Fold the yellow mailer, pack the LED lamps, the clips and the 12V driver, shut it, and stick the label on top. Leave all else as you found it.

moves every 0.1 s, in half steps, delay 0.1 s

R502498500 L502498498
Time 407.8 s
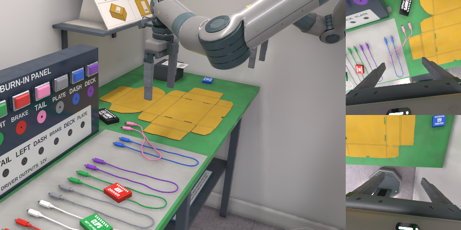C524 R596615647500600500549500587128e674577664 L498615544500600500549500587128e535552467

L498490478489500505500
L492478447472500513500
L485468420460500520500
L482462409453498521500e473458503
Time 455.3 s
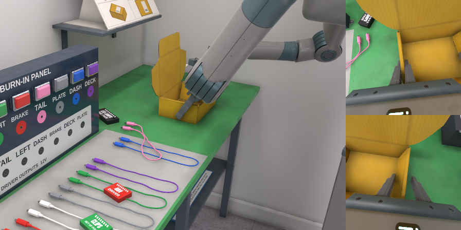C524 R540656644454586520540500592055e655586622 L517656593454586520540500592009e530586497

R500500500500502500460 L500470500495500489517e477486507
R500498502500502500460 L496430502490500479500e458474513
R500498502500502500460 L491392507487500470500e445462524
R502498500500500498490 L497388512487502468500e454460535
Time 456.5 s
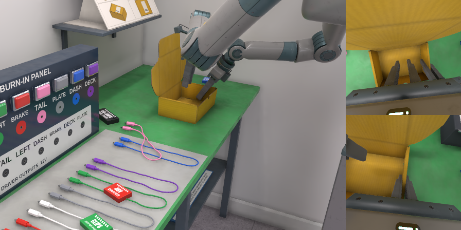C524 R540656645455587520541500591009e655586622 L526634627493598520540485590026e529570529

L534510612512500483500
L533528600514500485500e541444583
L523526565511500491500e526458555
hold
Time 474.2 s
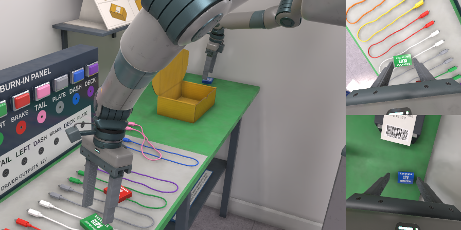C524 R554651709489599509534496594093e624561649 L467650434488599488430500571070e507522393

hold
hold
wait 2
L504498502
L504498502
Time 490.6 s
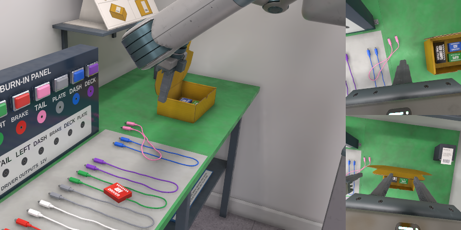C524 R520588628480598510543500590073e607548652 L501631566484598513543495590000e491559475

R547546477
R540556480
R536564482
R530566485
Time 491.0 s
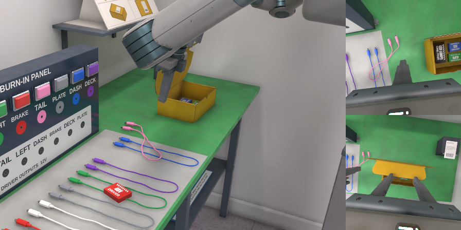C524 R529596624481598509543500590073e616554652 L500631567484598513543495590000e491559475

R528568487 L500496502502500500500
R521568488 L496482516506500501500
R513564493 L492470531510500501500
R502558498 L487460545514498502500
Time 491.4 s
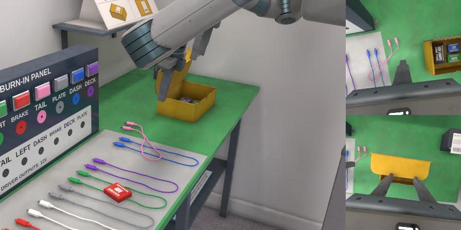C524 R532606623481598509543500590073e620558650 L500629568484597515543493590000e491558475

R502550502 L483458548514498502500
R533522510500500502500 L477460548514500500500
R572496520498500504500e579484527 L473460545514500500500
R585486554493500507500e612472539 L469464541514500498500
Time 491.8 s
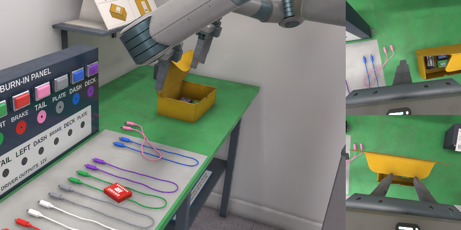C524 R537613624480598509543501590073e628560650 L495622578483596524543485589000e490556478

R573490587489500513500e621468536 L467464541514500498500
R556498609486500515500 L463466540515500496500
R546500610486500515500 L462468536515500496500
R530500578 L471478525
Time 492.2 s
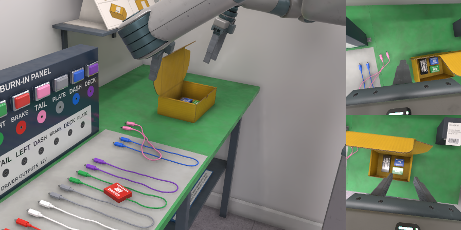C524 R548612641473596501542511590073e649554657 L489616585485593532542476588000e488553479

R514498538495502506500
hold
hold
hold
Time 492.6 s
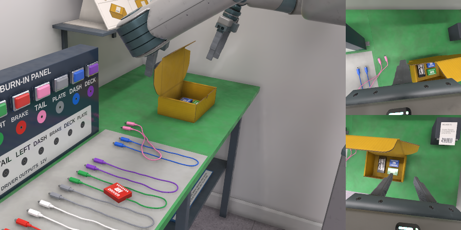C524 R550612646471596499543514589073e654551658 L487614587486593534542474587000e488553479

hold
hold
R498498496
hold
hold
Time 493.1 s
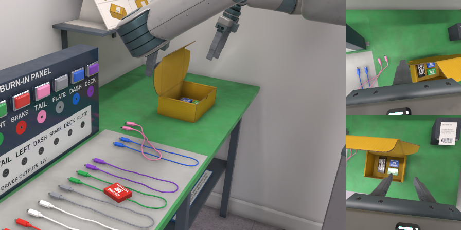C524 R550612646471596499543514589073e654551658 L487614587486593534542474587000e488553479

hold
R500500536498498502460 L502498498
R500500576493498505460 L504498500500498500500
R490502604491500507460 Le497496508
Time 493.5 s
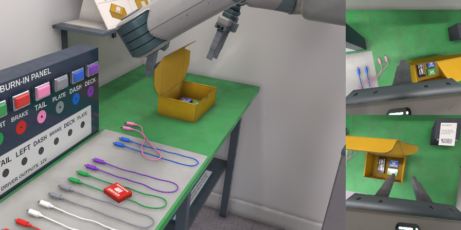C524 R549612649470595498542515589043e654551658 L487614587486593534542474587000e488553479

R476504604489500509467 L504498502
R450506591491500507500 L504498500
R425506574491500507500 L504498500
R404504548
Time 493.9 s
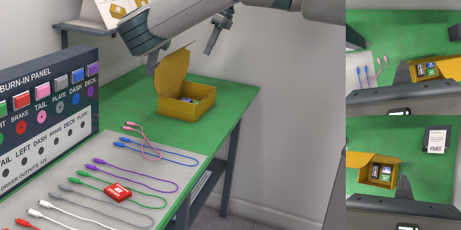C524 R543614668466594491541523588000e652549660 L488614588486593534541474587000e487552480

R400504527498500502500 L502500500
R425500504 L506498505
R459500489 L509498511
R486496482 L511496513
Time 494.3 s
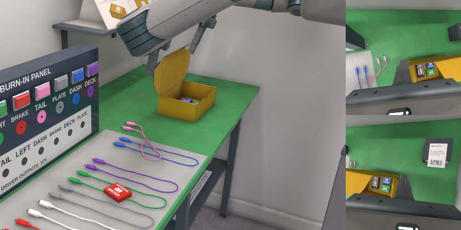C524 R528615672465593489541526588000e635550659 L488615588486593534541474587000e488553480

R498496484 L511496509
R510498483500500502500 L518498502
R519500478 L527500495
R527500473 L537502492
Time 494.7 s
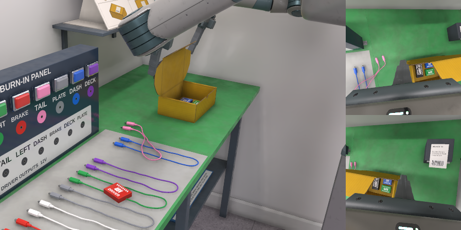C524 R528615671465593490541525588000e634551658 L490614590485593534541475588000e488553483

R529502471 L541502491
R528502469 L539504492
R524502468498500500500 L537502494
R520500466 L536500500502500498500
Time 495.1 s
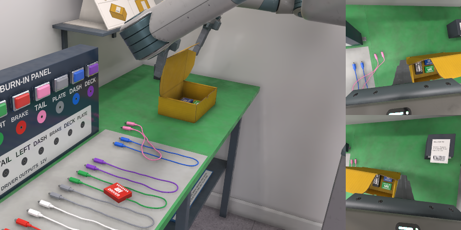C524 R534615667464593490541525588000e642552658 L497615588485593533541475588000e490556482

R514498461 L538498506
R513498453 L543498513
R514500445 L551500516e513510528
R511500441 L552500524
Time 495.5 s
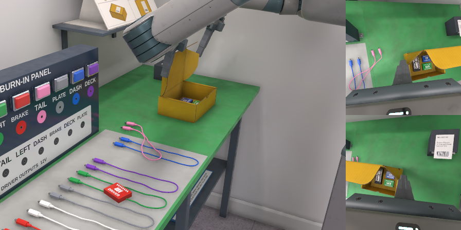C524 R536615661465593490541525588000e644552658 L503615589485593534541475588000e491557483

R503500440 L547500531
R494498443500500504500 L538498536502500502500
R490498449501502506500 L530498536503498506500
R489496458 L523498531
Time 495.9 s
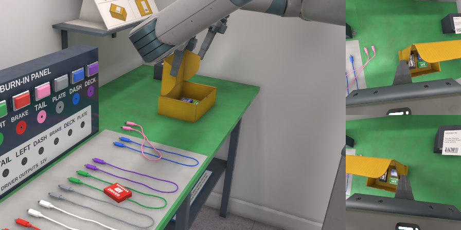C524 R537615651463592490541526587000e647555656 L511615596484592534541475588000e495560492

R491496473 L512496517
R501496508498498498500 L491496489500500498500
R509496541496498496500 L470496460499502494500
R512496574498498496500 L448496440e467478436
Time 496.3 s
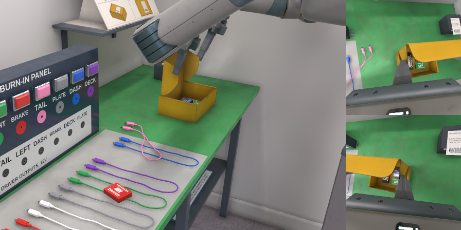C524 R536615650463592490541526588000e646556655 L511615597483592535541475588000e496560494

R503494583500500496500 L434496440498500496500
R476490568502508496500 L431492472496492498500
R455488543503516494500 L435490505494484497500
R458490519505516494500 L458490517494486499500
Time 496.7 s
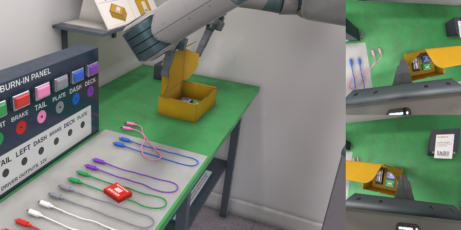C524 R533614664465593491545525586000e641552658 L499614590485594532537475590000e490556485

R477494507
hold
L502496496
hold
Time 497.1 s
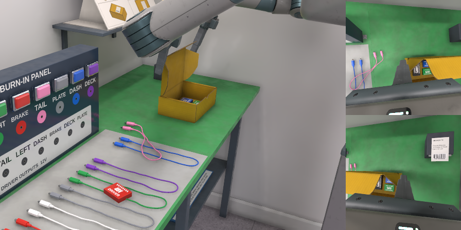C524 R530614665467594494549523584000e637552657 L496613591484594530534477591000e490555488

L500498498
hold
L498500500
R498498500
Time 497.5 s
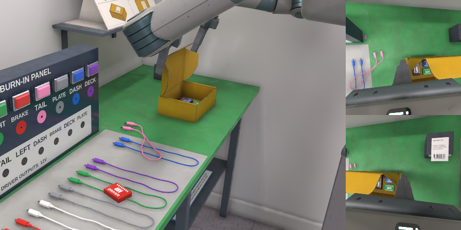C524 R530614665467594494549523584000e637552657 L496613591483594530534477591000e490555488

hold
hold
hold
R489496475 L508498521
R479496453 L517498542
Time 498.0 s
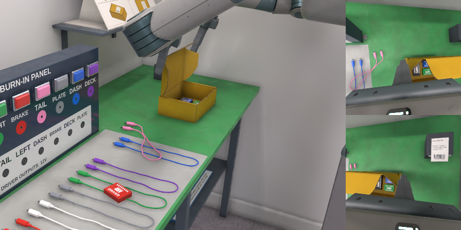C524 R530614665467594494549523584000e637552657 L496613591483594530534477591000e490555488

R474496445 L522496551
R481498454e477506493 L521498543
R486498462 L519496530
R492498465 L519498524
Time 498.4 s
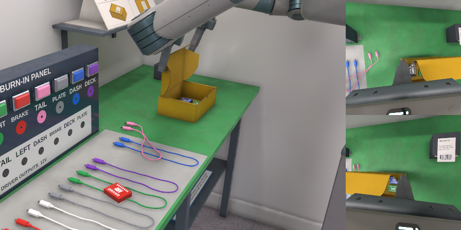C524 R526613658467594494549523584000e634554656 L499614599484594529534477591000e493555496

R493498469 L518498518
R495500473 L514498516
Le501496512
L509498507
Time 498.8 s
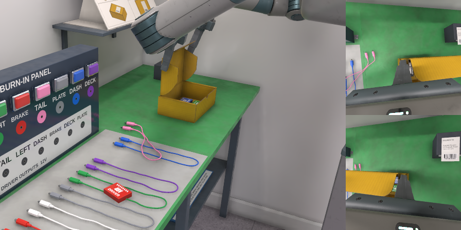C524 R525613654467594495549522584000e633554655 L501614603483594529533478592000e494556500

hold
hold
R510502479498498504500 L522500498506500501500
R527506471499500508500 L537506490508500505500
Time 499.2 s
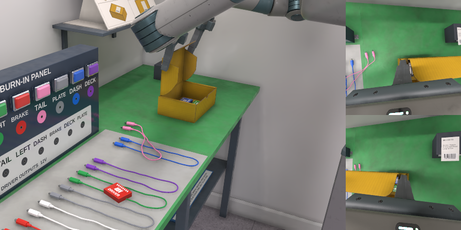C524 R525613653467594496550521584000e633555655 L501614603482594528533479592000e494555501

R542514464501500512500 L554512484509500509500
R551522461502500514500 L563520481509500511500
R557538458506502519500 L569536478510498515500
R561554455508502521500 L573554474512498519500e542552485
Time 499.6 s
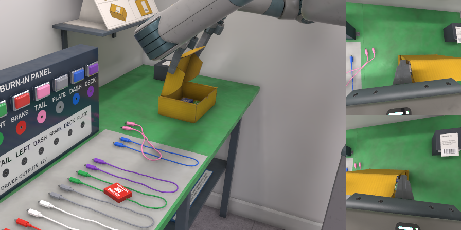C524 R533615650460592499549523584000e643556655 L509615599475591532533477592000e497559498

R561576455509504525500 L575574474514498522500
R555588458509502527500 L567588479513498524500
R540588464507502525500 L552588486514498520500
R529574475506500519500 L538574488512498515500e546544485
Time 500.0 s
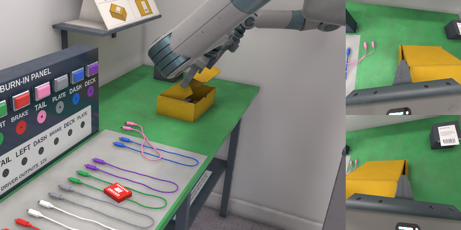C524 R544628645446584507549524584000e662562649 L520628594460584536533477591000e505570495

R521548494 L516546480e519522476
R520522516498498502500 L498522466502502500500
R525506545 L478506445
R530494558 L467500438498504496500
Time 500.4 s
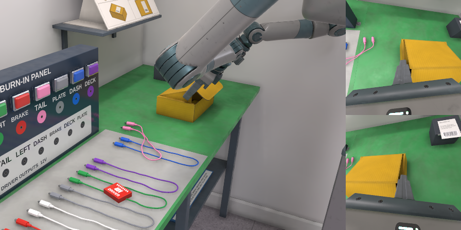C524 R549636647442581508548526584000e671564645 L521636589456581539534475591000e509575489

R525460543495494491500 L443494469495508487500e448462458
R514424518490490483500 L422486513490512479500e434438495
R504400500485486476500 L402480547487514472500e427422524
R501396494483484472500 L399480557485516468500
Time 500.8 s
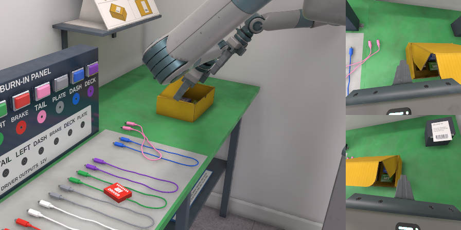C524 R552628652447585503546526585000e672556651 L511635587464585538536476590000e503570484

R501392494483484472500 L408476564486516466500
R501390488483484472500 L428468572489516469500
R495398469481484474500 L479462584495514471500
R485412450479484473500 L526458593501510476500e506468589
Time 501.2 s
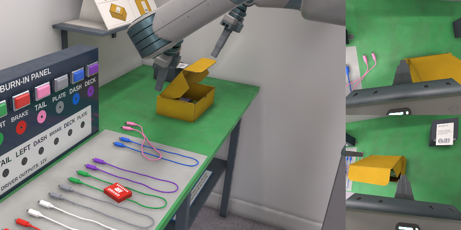C524 R552609652462592490543527586000e664546660 L495631599485593533540475588000e493557492

R470442424477486475500 L561458599504506480500e522480593
R458470409476488477500 L571458601504504482500e530484594
R451490396476490481500 L575462599506504483500e538490591
R453496398480492484500 L572462593506504485500e539490585
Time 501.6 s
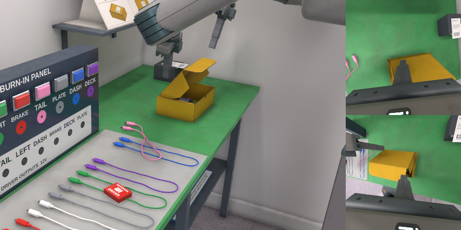C524 R545600636479594472540534585000e644546662 L507623620501594535540468586000e497552512

R470496428485494488500 L551472562505502489500
hold
hold
R500498496
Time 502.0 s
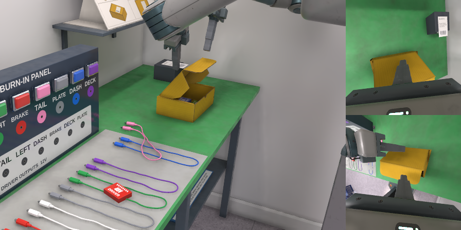C524 R541600628485593466540537584000e636548660 L513620628506593537539464585000e500551518

L500498496
hold
hold
hold
hold
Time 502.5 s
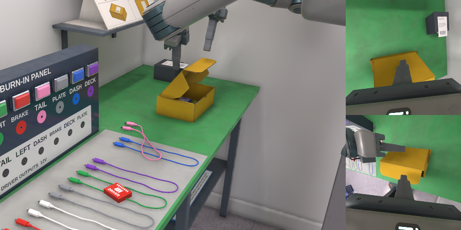C524 R541600628484593466540538584000e636548660 L513620628506593537539464585000e500551518

hold
R471526511 L521496490498500500500
R448556518 L540498486498500498500
R465580508500498500500 L548510485
R509582491 L538524486
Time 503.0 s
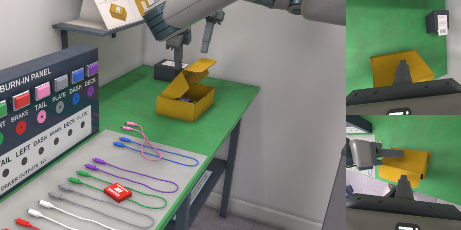C524 R536606630485593465539538584000e630551657 L517620627506593536539464585000e501553518

R547578477 L530534485
R562564469 L528534487
R575532462 L519526490
R578500450 L507512495
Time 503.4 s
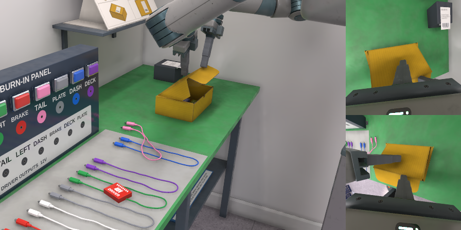C524 R541618627485593466539538584000e637555655 L522625625507593536539464585000e503556517

R558496430500500498500
R530512411498498496500
R522540410497496494500
R524554426497496492500e494530477
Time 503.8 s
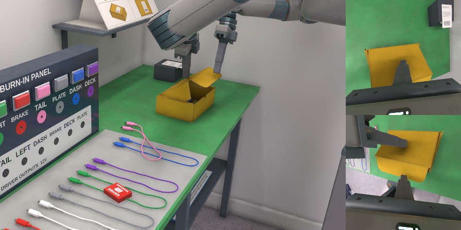C524 R552620616485593466539537584000e646557654 L523627625506593536539464585000e504557517

R515548459497498494500
R491530487498500498500 L502500498
R477526506502502504500
R473532511503502506500 L502502498
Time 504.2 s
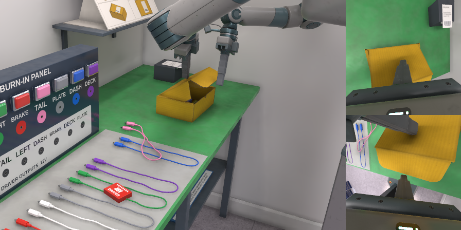C524 R554628607489593464539537584000e644562651 L523627625506593536539464585000e504557517

R470538513505504511500 L500502496
R464534514505504511500
R458528517507506513500
R456522519507506511500
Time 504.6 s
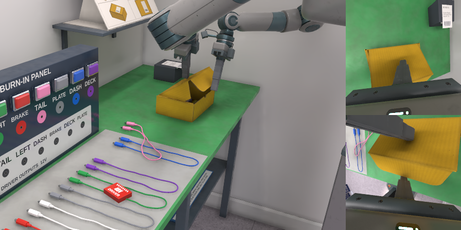C524 R548635610483593466539538584000e643565648 L523627625506593536539464585000e504557517

R451512521507506513500
R452504519507506513500 L505504494
R466498514505504513500 L509510495
R483494504505504511500 L513518491
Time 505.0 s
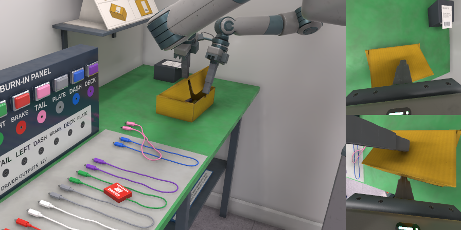C524 R542639613477592470539537584000e641566647 L522627625506593537539464585000e504557517

R502494498 L515524490
R511494493504502504500 L515526490
R517496492 L513528491
R519496488 L511530493e510508503
